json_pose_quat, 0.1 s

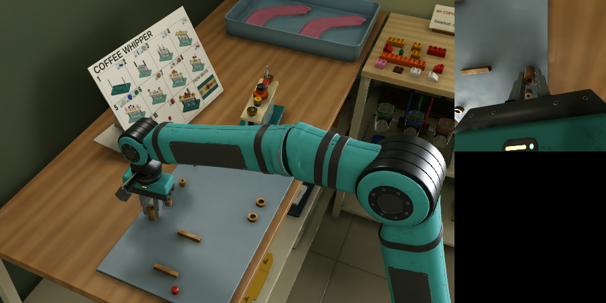R 720 -291 35, 0 0 -100, 98 -22 0, 21. Camera 458 527 980, 7 -74 -67, -100 -10 1
{"arm": {"position": [0.720, -0.291, 0.035], "rotation": [0.001, -0.781, -0.624, 0.000], "gripper": 0.021}}

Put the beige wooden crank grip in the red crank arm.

{"arm": {"position": [0.719, -0.292, 0.042], "rotation": [0.000, -0.781, -0.624, 0.000], "gripper": 0.000}}
